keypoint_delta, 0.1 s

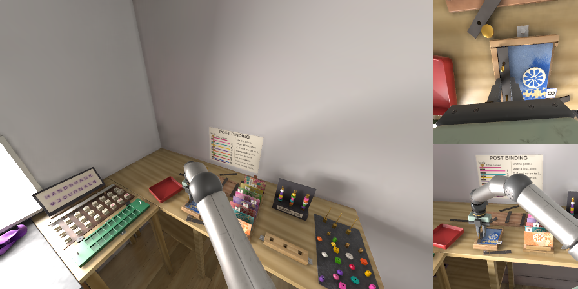R -147 696 642, -3 100 1, 88 3 -47, 18. Base. Camera 736, 0 46 89, 100 0 0

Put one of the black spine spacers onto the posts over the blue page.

R500501500490499506510499495 B500500500
